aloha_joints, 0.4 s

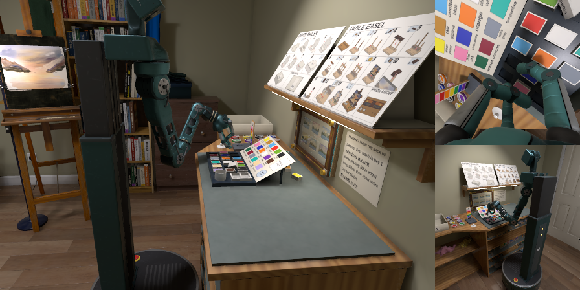R joints -51 11 130 -52 -87 -149, 437 211 920, 49 -5 -87, -87 8 -50, 40, tips 0 30 107, 24 14 153, -24 14 153. Torso joints 595. Base. Camera 196 -1091 1361, 12 94 -32, 99 -12 3
[-0.897, 0.199, 2.274, -0.904, -1.525, -2.599, 0.27, 0.000, 0.030, 0.107, 0.024, 0.014, 0.153, -0.024, 0.014, 0.153, 0.595, 0.000, 0.000, 0.000]

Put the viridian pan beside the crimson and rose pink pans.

[-0.896, 0.201, 2.276, -0.904, -1.526, -2.602, 0.27, 0.000, 0.030, 0.107, 0.024, 0.014, 0.153, -0.024, 0.014, 0.153, 0.595, 0.000, 0.000, 0.000]
